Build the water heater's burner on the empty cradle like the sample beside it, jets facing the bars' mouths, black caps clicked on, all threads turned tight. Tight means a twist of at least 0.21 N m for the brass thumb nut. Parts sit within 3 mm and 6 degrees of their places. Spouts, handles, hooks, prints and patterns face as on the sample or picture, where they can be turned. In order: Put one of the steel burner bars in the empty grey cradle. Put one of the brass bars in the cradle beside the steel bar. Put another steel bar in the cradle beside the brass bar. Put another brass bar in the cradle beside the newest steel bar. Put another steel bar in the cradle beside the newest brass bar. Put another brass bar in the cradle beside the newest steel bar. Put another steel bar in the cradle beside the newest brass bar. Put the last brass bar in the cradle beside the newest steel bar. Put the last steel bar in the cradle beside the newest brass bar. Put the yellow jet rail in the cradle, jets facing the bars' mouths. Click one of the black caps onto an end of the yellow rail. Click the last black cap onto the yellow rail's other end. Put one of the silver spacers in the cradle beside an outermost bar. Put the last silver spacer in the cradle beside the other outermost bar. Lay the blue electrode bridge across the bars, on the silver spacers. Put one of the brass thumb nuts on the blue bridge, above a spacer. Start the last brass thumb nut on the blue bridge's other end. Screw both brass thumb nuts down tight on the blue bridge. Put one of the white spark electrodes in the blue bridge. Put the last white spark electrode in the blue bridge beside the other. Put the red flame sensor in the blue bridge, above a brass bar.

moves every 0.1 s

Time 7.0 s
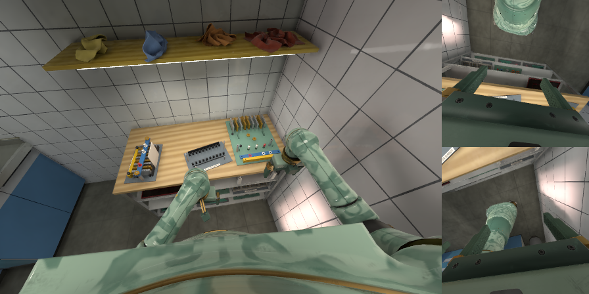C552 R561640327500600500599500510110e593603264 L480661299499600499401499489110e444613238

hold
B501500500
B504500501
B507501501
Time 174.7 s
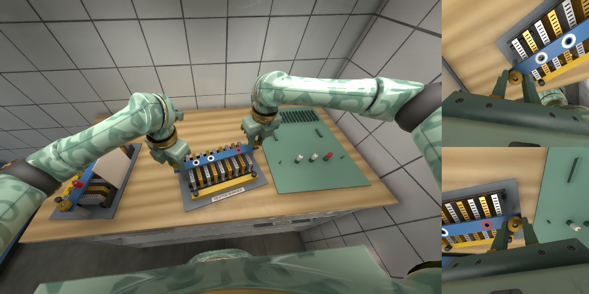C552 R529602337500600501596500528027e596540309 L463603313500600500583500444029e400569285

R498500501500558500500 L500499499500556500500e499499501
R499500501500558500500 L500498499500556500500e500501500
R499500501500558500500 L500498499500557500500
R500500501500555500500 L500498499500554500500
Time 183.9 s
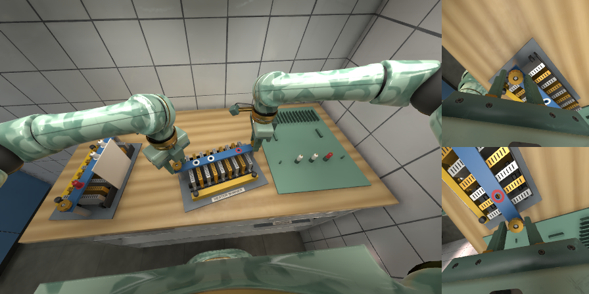C552 R529603337499600501488499599037e595531310 L464603313501600500552500585037e395551289

R500499500500443500500 L500500500500442500500e499488502
R499499499500442500500 L500499500500442500500
R499500499500455500463 L500499499499455500463
R500500500501479500500 L500499499499479500500
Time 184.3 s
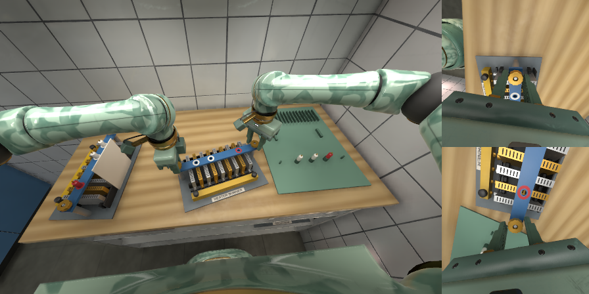C552 R529603337500600500428500569036e595536310 L464603313501600500486500599030e395546290

L500500499500495500500
R500499500500500500500 L500500499
R500499500500513500500 L500500499500514500500
R500499500500536500500 L500500499500537500500
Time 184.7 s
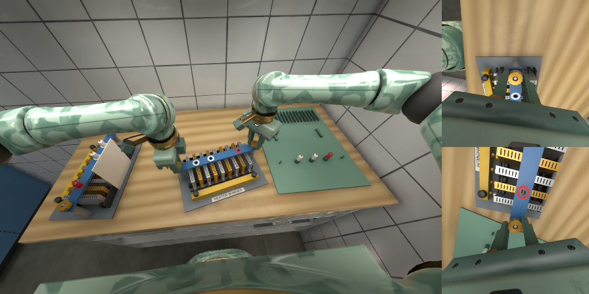C552 R529603337500600500435500576027e595536310 L463603313501600500496500600027e395546290

R500499500500553500500 L500500499500552500500
R500499500500558500500 L500500499501557500500e501517497
R501499500500558499500 L500500499501558500500
R501499499500558499500e496483501 L500500499501558500500
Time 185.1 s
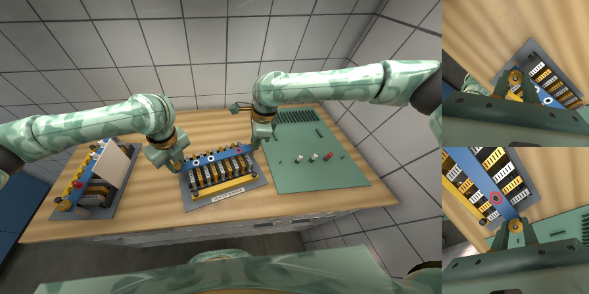C552 R529602337499600501516499599027e594531310 L464603313500600500573500568027e395552289

R501499499500558499500 L500500499501558500500
R501499499499558499500 L500500499501558500500
R501499498499558499500 L500500499500558500500e504518496
R501500498499557499500 L500500499500558500500
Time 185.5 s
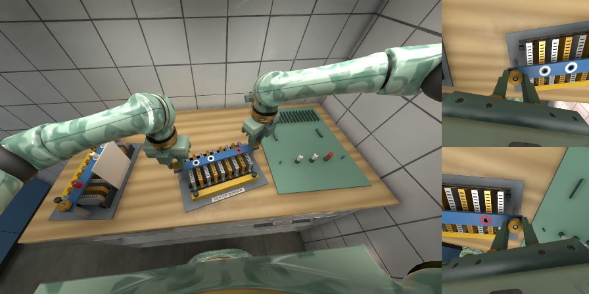C552 R529602337499600501586500552027e592524310 L463603312500600499599500488027e397558287

R500500498499558500500 L500500499501558500500
R500500498499558499500 L500500499501558500500
R500500497499558499500 L501500499500558500500e506518496
R500500497499558500500 L501500499500558500500
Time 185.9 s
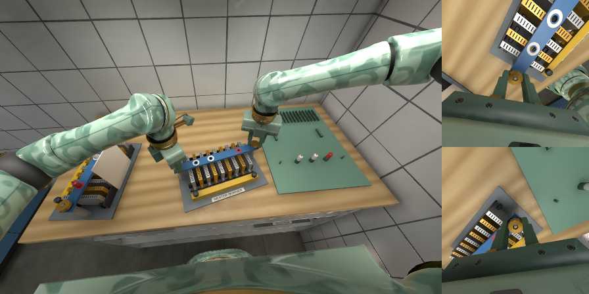C552 R529602338499600501594501467027e590518310 L463603312500600499554499416027e399565286

R499500497499558500500 L501500499501558499500
R499500498499558500500 L501500499501557499500
R499500498499558500500 L501500499501557500500e509518494
R499500498499558500500 L501500499501558500500
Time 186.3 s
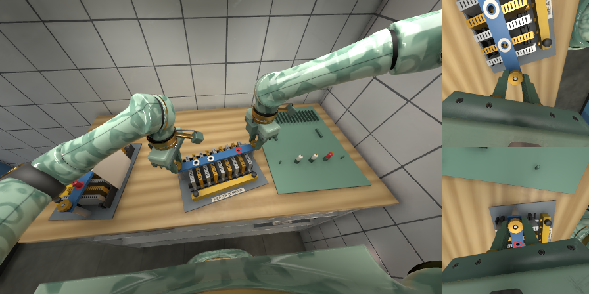C552 R529603338499600501535501407027e586512310 L463604313500600500471500404027e402572284

R499500498499545500500e486484499 L501500499500545499500
R499500499499522500500 L501499499500522499500
hold
hold
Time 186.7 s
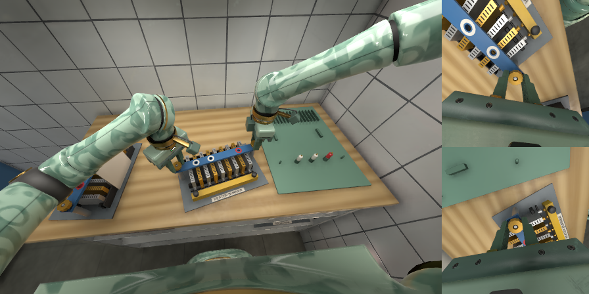C552 R529603337500600501506501400027e583507309 L463604313500600500443500418027e403575283

R498499499499499500510 L501499499500500499510
hold
L500500500
R500500499500500500500
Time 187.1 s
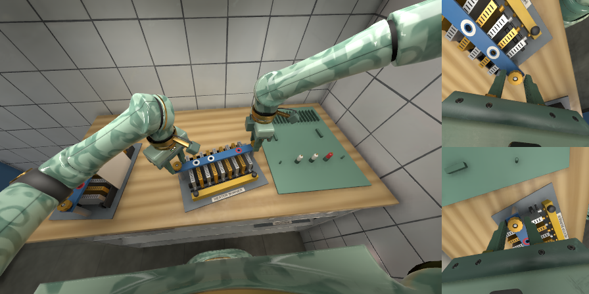C552 R529603337500600501506501400037e582507309 L464604313501600500443500418037e404575283

R501500499500496500500 L500500500500496500500
R500500499500476500500 L500499499500476500500
R500499500500454500500 L500499499500454500500e494489504
R500500500500444500500 L500499500500444500500
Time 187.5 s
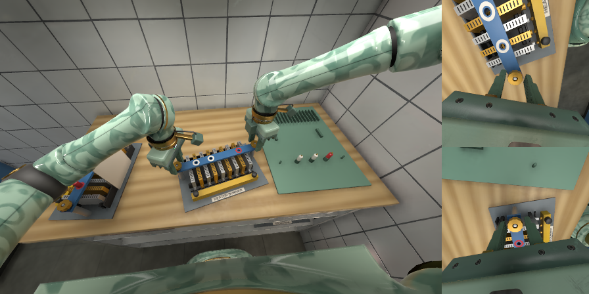C552 R529602337500600501550501413037e585510310 L464604313500600500486500401037e402573284

R500500499500442501500 L500500500500442500500
R500499499500442501500 L500499499500442500500e493484504
R500499500500442500500 L500499499499442499500
R500500500501442500500 L500500499499442499500
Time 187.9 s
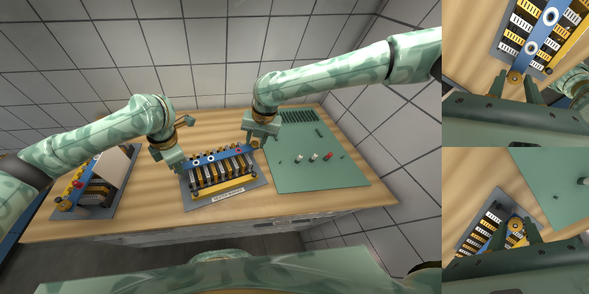C552 R529603337500600501599500483037e589518310 L464604313501600500567499426037e399566286

R500500499500443501500 L499500500500443500500
R500500499500442501500 L500499500500443500500e496486504
R500500500500442500500 L501499499500443500500
R500500500501443500500e504512500 L500499499500442500500
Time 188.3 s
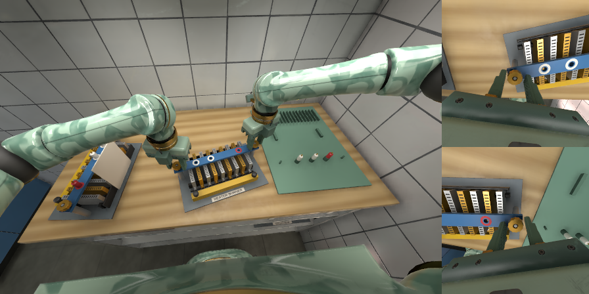C552 R529602337500600500576500565037e592524310 L464603312500600500600500503037e397558287

R500499500501443500500 L499499500500442500500
R500499499500442500500 L500500499499442500500
R500500499500442500500 L500500499499442499500e498488502
R500500499500443500500 L500499500500443499500
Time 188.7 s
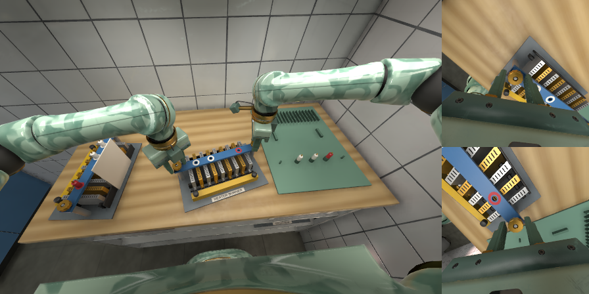C552 R529602337500600500500500600037e594530310 L464604312501600500561500579037e395552289

R500500499500442500500 L500499500500443500500
R500500500500442501500 L500499499499443500500
R500500500501447501463 L500500499499446500463e500489502
R500500500501467500500 L500500500500466500500
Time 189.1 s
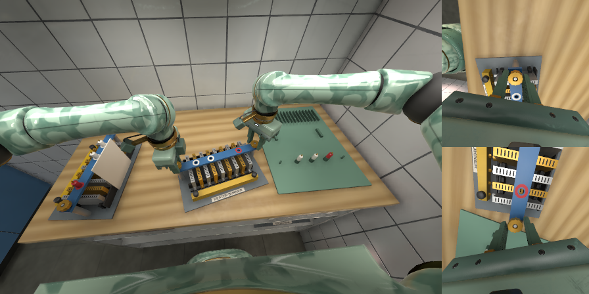C552 R529602337499600501428499570027e595536310 L463604313500600500486500599028e395546290

R500499499500488500500 L500499499500488500500
R500499499500498500500
R500499499500504500500 L500499499500504500500
R500499499500524500500e498491501 L500499499500524500500
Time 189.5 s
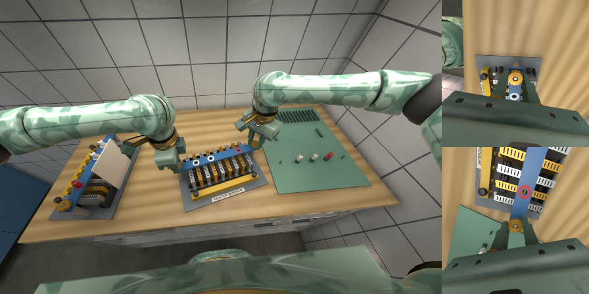C552 R529602337499600501430499571027e596536309 L464604313500600500488500599027e395545290

R500500499500546500500 L500499499500545500500
R500500499500556499500 L500499499500553500500
R500500499499558499500 L500499499500555500500
R500500499499558500500 L500499499501556500500e502515497
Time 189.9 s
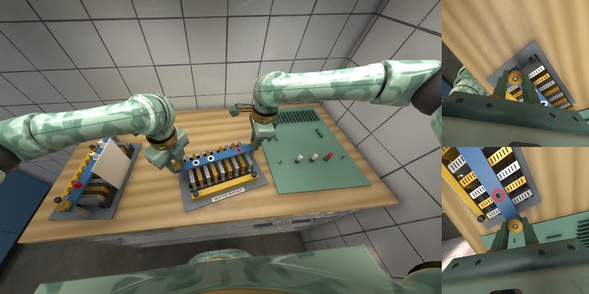C552 R529602337499600501505499600027e595531310 L463604313501600499563500578027e395550289

R500500499499558500500 L500499499501555500500
R500500499499558500500 L500499499501555500500
R500500499499558500500 L500499499501555500500
R500500499499558500500 L500499499501555500500e503516497
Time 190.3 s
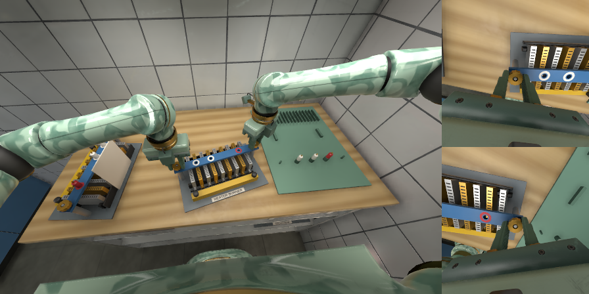C552 R529603337499600502573499568027e593525310 L463604313500600499599500516027e396556288

R500500499499558500500 L500499499501555500500
R500500498499558500500e493484500 L501499499501555500500
R500500498499558500500 L501499499501555500500
R500500498499558500500 L501499499501556500500e505517496
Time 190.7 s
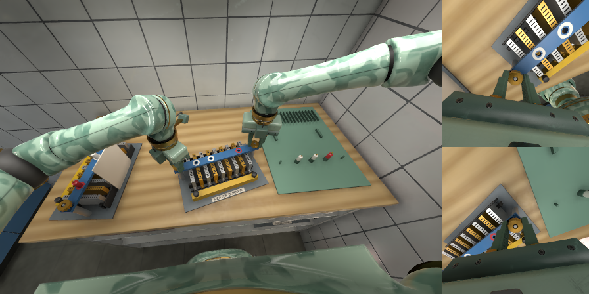C552 R529603338500600502597501477027e590519310 L463604313500600499571500430027e398563286

R499500498499557500500 L501499499501556499500
R499500498499557500500 L501499499501555499500
R499500498499558500500 L501499499501555500500e507517495
R499500499499558500500 L501499499501555500500
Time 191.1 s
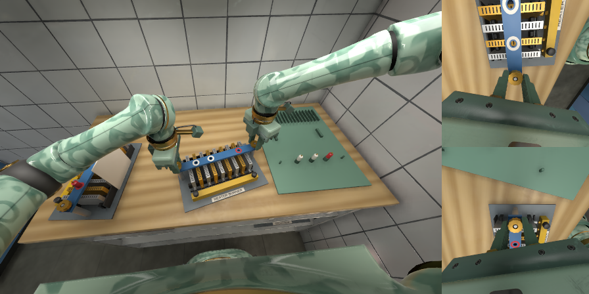C552 R529603337500600501545501411027e586512310 L463604313500600499496499400027e400570285

R500500499499554500500e485480498 L501499500501551499500
R500500499499534500500 L501499500501532499500
L501499499500512499500
hold
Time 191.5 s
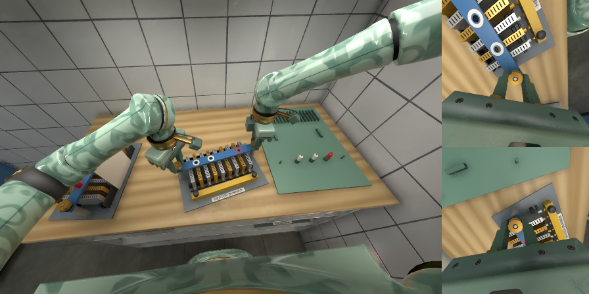C552 R529603337500600501506501400027e582506309 L463604313500600499458500409027e403573284

hold
R499500499499500500510 L501499499500500500510
hold
hold
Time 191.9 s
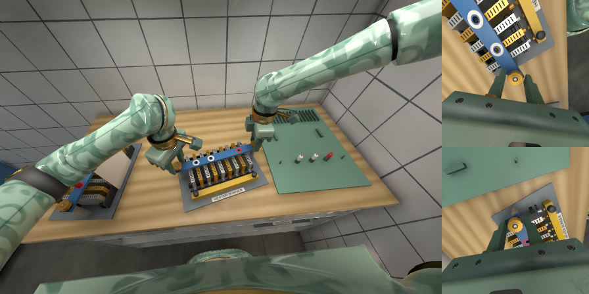C552 R529603337500600501505501400037e582507309 L464604313500600499457499409037e403573284

hold
R500499500500496500500 L499500500500495500500
R500499500500476500500 L499500500500475500500
R500499499500454500500 L500499499500454500500e494489502
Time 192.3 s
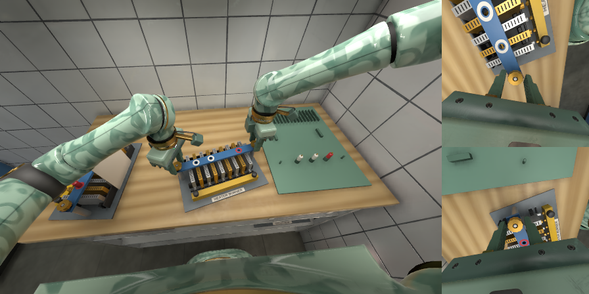C552 R529603337500600500530500405037e583508310 L463604313500600499482499402037e402572284

R500500499500444501500 L501499499500445500500
R500500499501442501500e519526501 L500500499500443500500
R500500500501442501500 L500500500500442499500
R501500500500442500500 L500499500500442499500
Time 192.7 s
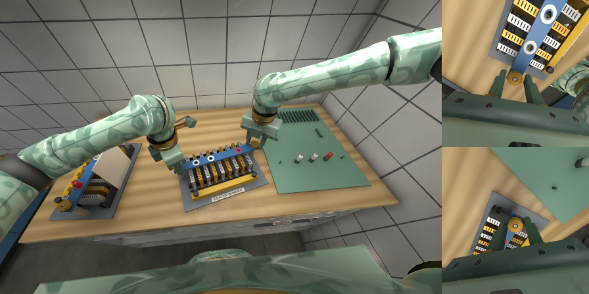C552 R529603337499600501592501462037e589518310 L464604313501600500563499423037e399566286

R500499500500443500500 L500499500500443500500e495486504
R500499499500443500500 L499500499500443500500
R500500499500442500500 L500500499499442500500
R500500500501442501500 L500499500499442500500
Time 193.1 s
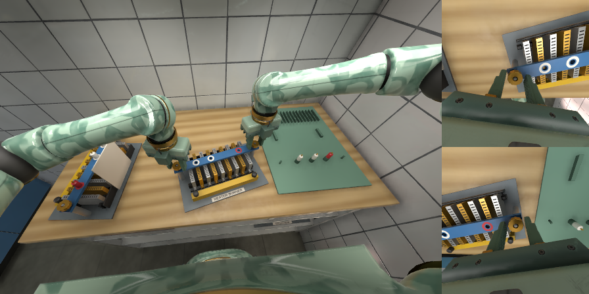C552 R529603337500600500589500546037e592524310 L464604313500600500600500499037e397558287

R500500500501442501500 L500499500500442500500e497487502
R500499499500442500500 L500499499500442500500
R500499499500443500500 L500500499500443500500
R500500500500443500500 L500500500500443500500
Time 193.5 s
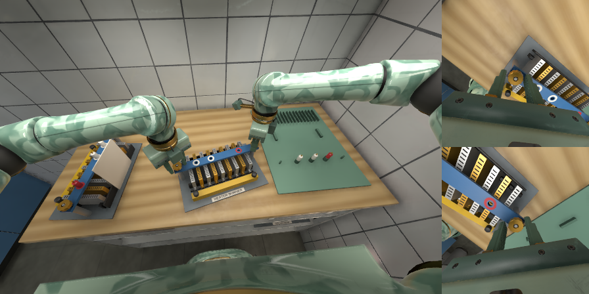C552 R529603337500600500522500598037e594531310 L464604313500600500565500576037e396552289

R500500500501442500500 L500499500499443500500
R500500500501442500500 L500499499499442499500e499489502
R500500499500443500500 L500500499500442500500
R499499499500446500463 L500500499500446500463
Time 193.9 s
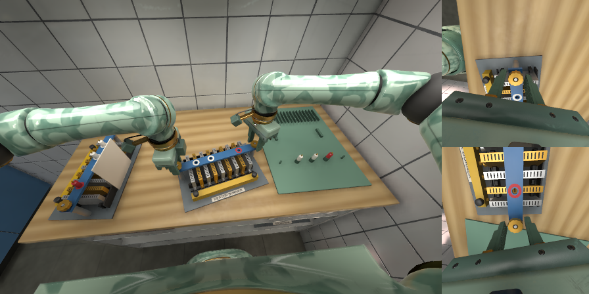C552 R529603337500600501448500586037e595536310 L464604313500600500494500600037e395546290

R500499499500466501500 L500499500500467500500
L500499500500489500500
R500500500 L500499499
R500500500500504500500 L500499499500504500500
